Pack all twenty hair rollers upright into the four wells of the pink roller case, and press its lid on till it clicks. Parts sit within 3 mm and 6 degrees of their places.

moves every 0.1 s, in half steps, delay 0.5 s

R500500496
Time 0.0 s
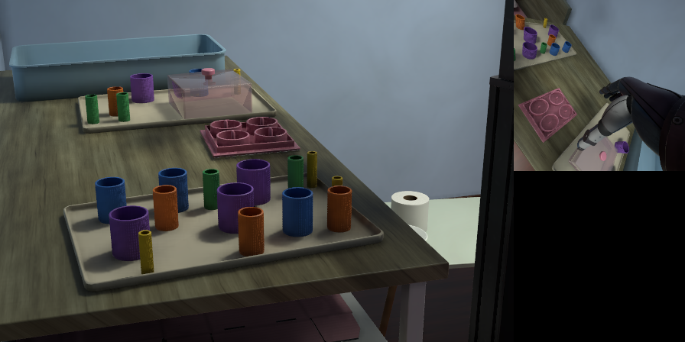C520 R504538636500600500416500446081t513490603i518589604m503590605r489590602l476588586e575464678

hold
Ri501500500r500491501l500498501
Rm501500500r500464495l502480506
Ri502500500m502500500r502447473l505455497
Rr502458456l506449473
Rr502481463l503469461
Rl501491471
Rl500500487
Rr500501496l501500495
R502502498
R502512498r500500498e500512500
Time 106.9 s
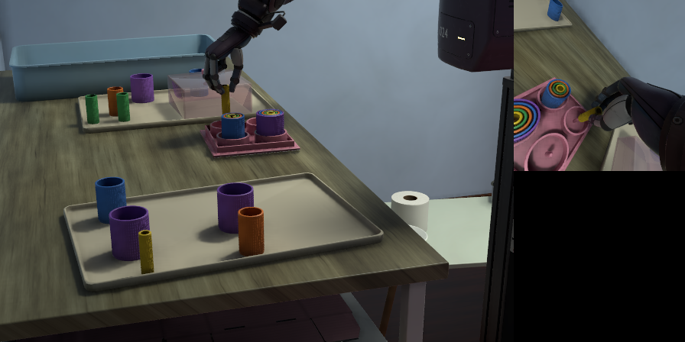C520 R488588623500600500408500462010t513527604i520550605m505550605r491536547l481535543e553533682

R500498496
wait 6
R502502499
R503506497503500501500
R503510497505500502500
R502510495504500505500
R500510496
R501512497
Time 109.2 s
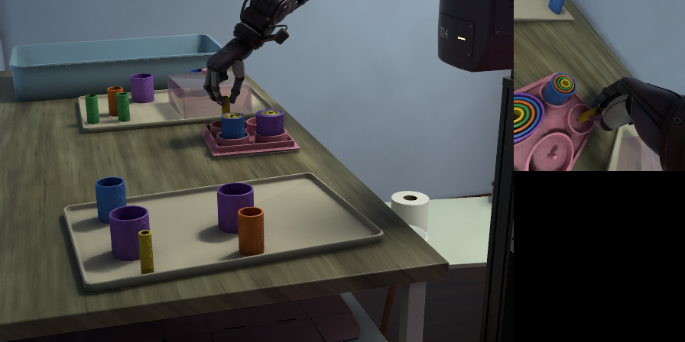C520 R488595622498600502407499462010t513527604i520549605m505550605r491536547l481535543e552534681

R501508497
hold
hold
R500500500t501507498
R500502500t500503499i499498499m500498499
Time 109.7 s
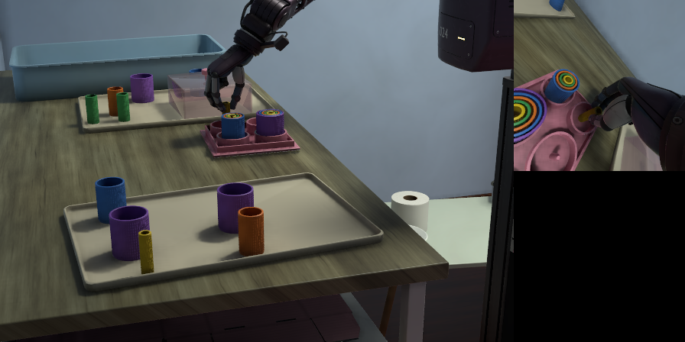C520 R488597623498600502407499462010t513527604i520549605m505550605r491536547l481535543e552535681

Rt500499500i500501500m500501500
Rt500497500i500503500m500503500
Rt500496500i500505500m500505500
Rt500493500i500509500m500508500r500499502l500500501
Rt500495500r500498505l501499504
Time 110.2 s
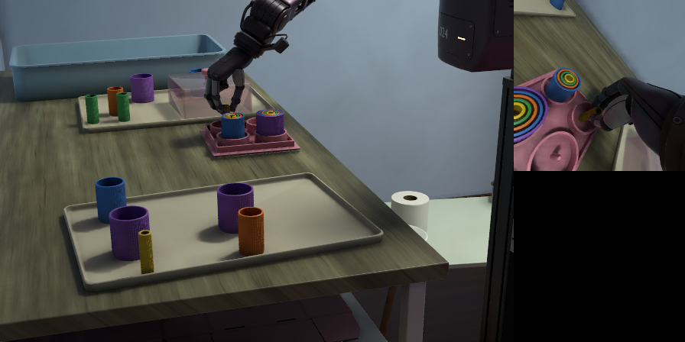C520 R488598623498600502407499462011t513527604i520549605m505550605r491536547l481535543e551535681

Rr500500504l501499503
Rr500500502l501499505
Rr500500502
R501496497t500494500i500506500m500505500l500499503
R499474498t500492500i500508500m500508500r500500502
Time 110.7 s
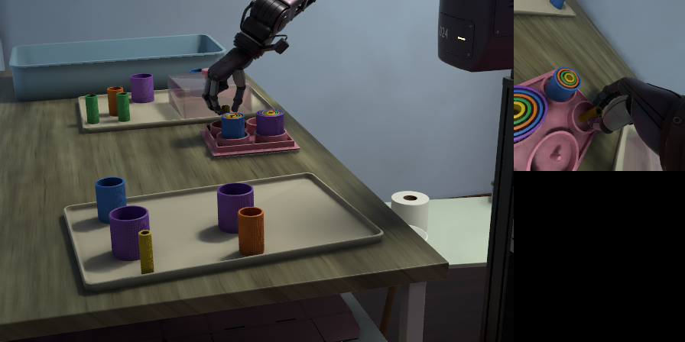C520 R488599623498600502407499462024t513521604i520557605m505557605r492535548l481535543e551535681

R493454503r500500502l500500501
R463452521501510502500
R427460542501520506500e487488495
R402478555500526509500r500500501e474492486
R392494562498528510500e464500479
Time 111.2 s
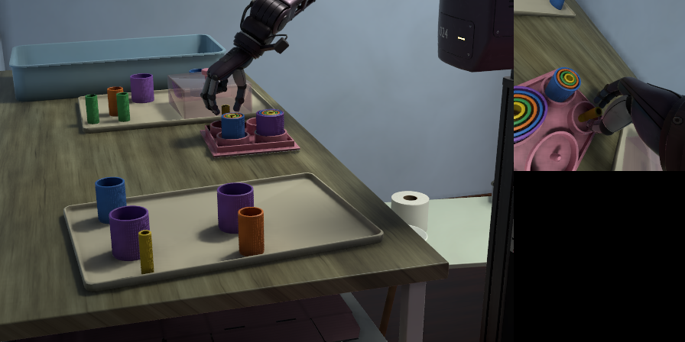C520 R488596623498600502407499462037t513515604i520565605m505564605r492534553l482533549e552535681

R390502563499528512500e460504474
R388500564499530512500
R390498563499530512500
R392500562497528512500
R401500558497526512500
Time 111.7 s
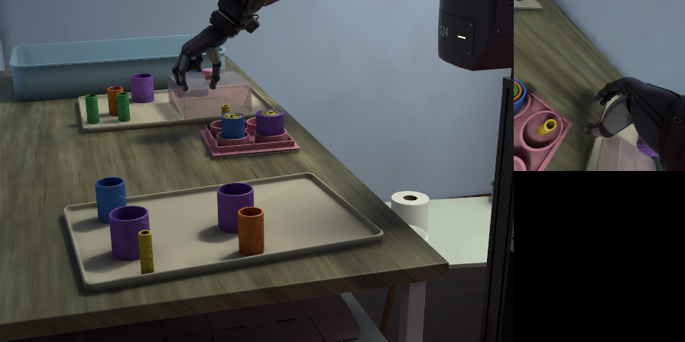C520 R471588632494600502403495476044t513512604i520568605m505568605r492534555l482533550e549533679

R416502551498524510500
R440508536499516507500
R462512522501510506500
R483510510
hold
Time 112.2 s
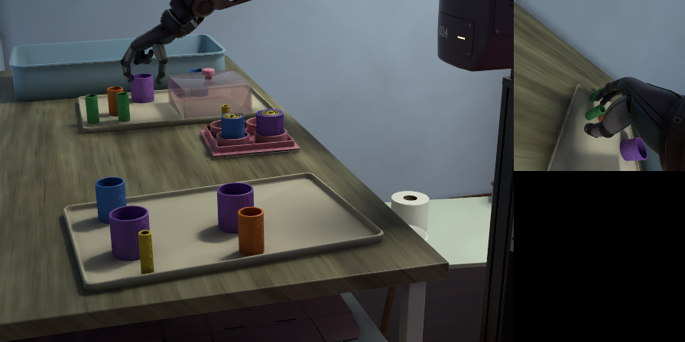C520 R439589651485599501401485504044t513511604i520568605m505568605r492534555l482533550e533535667

R502498499501502502500
R504498498
hold
hold
hold
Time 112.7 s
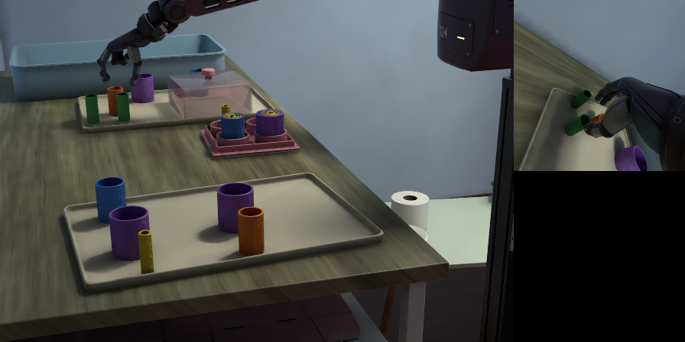C520 R430591657482598502403481512044t513511604i520568605m505568605r492534555l482533550e526538659

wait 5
R504496498
hold
hold
hold
R508514499t500505500i500495500m500495500
R512532497
R510542498t500505500i500495500m500495500
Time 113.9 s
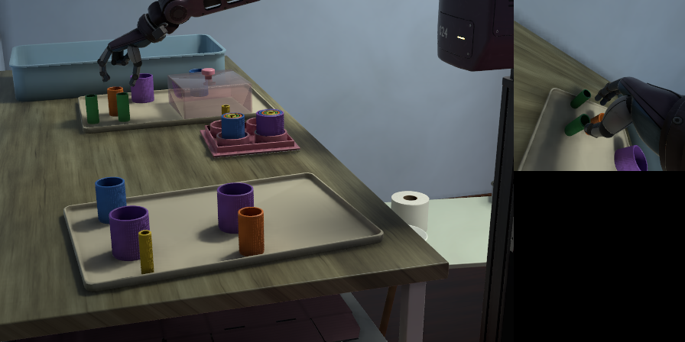C520 R430591657481598502403481513044t513511604i520568605m505568605r492534555l482533550e527538659

R504542498t500504500i500495500m500495500
R503530497t500504500i500496500m500495500
R503514497i500496500m500495500
Rt500504500i500496500m500495500
Rt500504500i500496500m500495500
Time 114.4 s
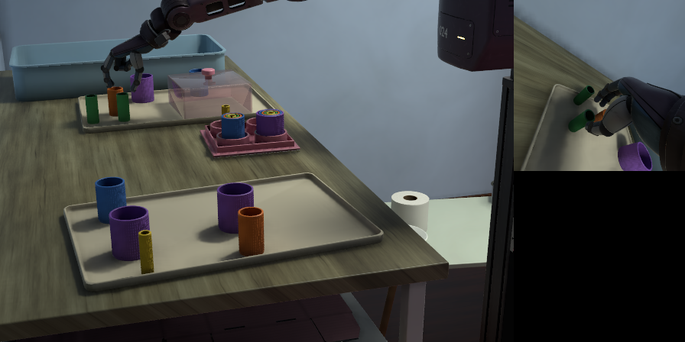C520 R431595657481598502403481513036t513515604i520563605m505563605r492534555l482533550e527540659

Rt500504500i500496500m500495500
Rt500499500i500495500m500499500
Rt500503499i499499500m500498499
Rt500508498i499498499m500497498r500500499l501500499
R502494499t501513497i499498499m500496498r500500498l501500498
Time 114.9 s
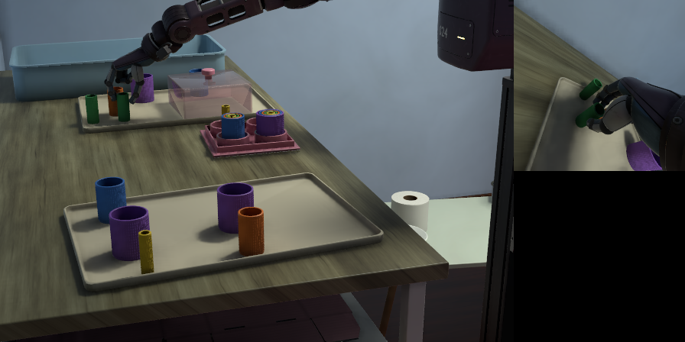C520 R431601656481598502403481513023t513521604i520556605m505555606r492534555l482533550e526543658

R505476498500498500500t501511498i500496499
R514454492500496500500m500495499r500500498l500500498
R547448472502484499500i499494499r500500498l500500498
R581454452501472497500t500510497m500494498r500500498e558464570
R603464442499466498500t501511497i499494498r500500498l501500498e572466573
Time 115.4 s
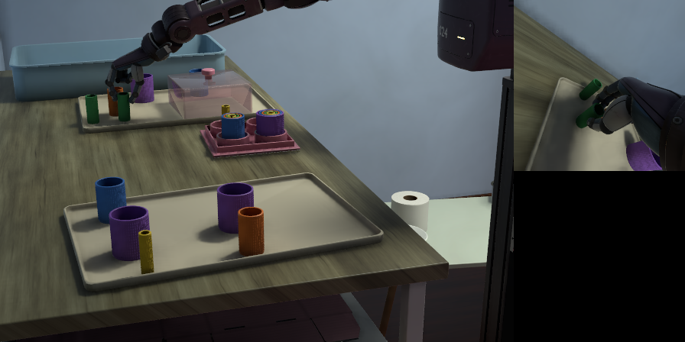C520 R431601656481598502403481513021t513521604i520555605m505554605r492534555l482533549e526543658

R610470437499462498500r500500498
R613474433499460498500r500500498l500500498
R611474434498460496500r500500498
R609474435498462496500
R608474433497462499500
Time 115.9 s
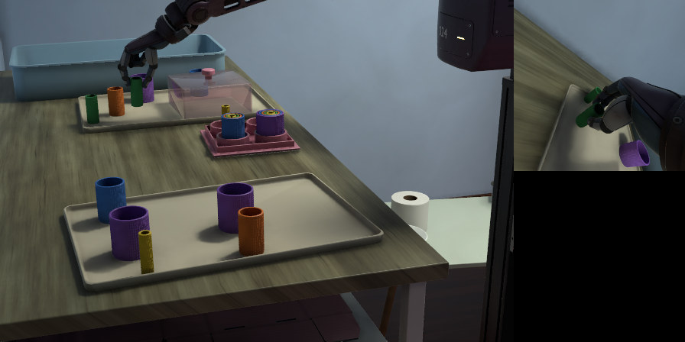C520 R445589648481598500402481496019t513522604i520555605m505554605r492534551l482533546e538535672

R598478440498464501500i499495499r500501499l500501499
R584484449499468498500
R561496461499478498500
R539506474499486498500
R520508486499492498500r499501499l500501499
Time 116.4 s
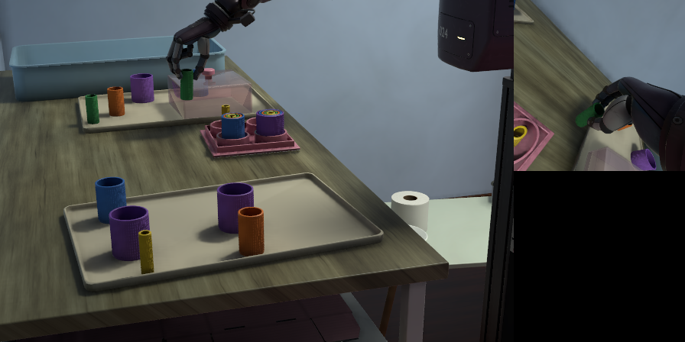C520 R471583633483598494408482466019t513522604i520555605m505553605r492534549l482533544e552532681

hold
hold
hold
hold
hold
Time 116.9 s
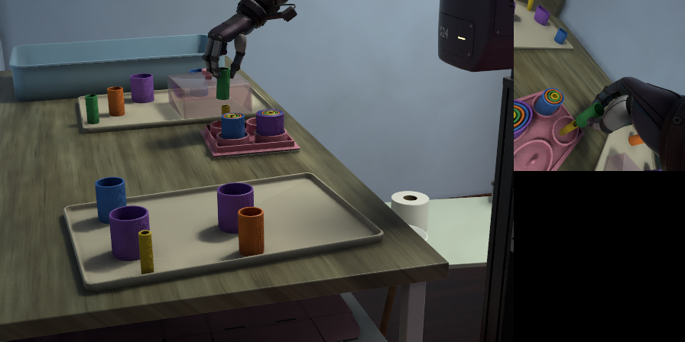C520 R488581623484598491417481448020t513522604i520555605m505553605r492535548l482534543e561531685

R498502496
hold
hold
hold
hold
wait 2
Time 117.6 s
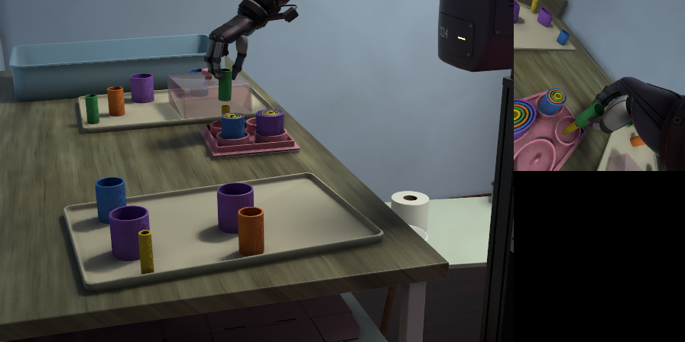C520 R488582623484598490417481447020t513522604i520555605m505553605r491536547l482535543e561531685

R500502500499500498500
R500506500500500496500
R500510500501500493500
R500510500501500493500t500511497r500501500
R500510500
R501512497
R501512497
R501510497
